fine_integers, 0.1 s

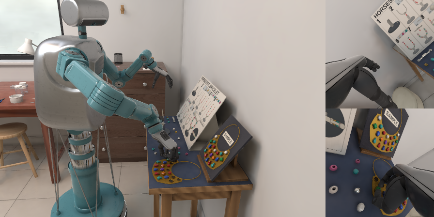R 462 -349 4, 1 -1 -100, 68 -73 1, 2, tips 17 33 107, 18 57 108, 7 45 63. L 479 279 158, 0 0 -100, -100 0 0, 96, tips 15 12 123, 21 -106 124, 4 -106 125. Base. Camera 360 -1212 581, 8 93 -36, 100 -8 2
46202,-34943,363,29152,11494,55,249,1750,3336,10675,1840,5699,10842,664,4471,6309,47910,27891,15817,-22199,22207,-31,9600,1515,1195,12311,2121,-10563,12425,411,-10616,12531,0,0,0

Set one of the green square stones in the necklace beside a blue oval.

46198,-34943,512,29157,11502,18,180,1799,3287,10674,1839,5700,10840,665,4481,6312,47935,27876,15814,-22200,22207,-25,9600,1514,1195,12310,2121,-10563,12425,411,-10616,12530,2,-1,0
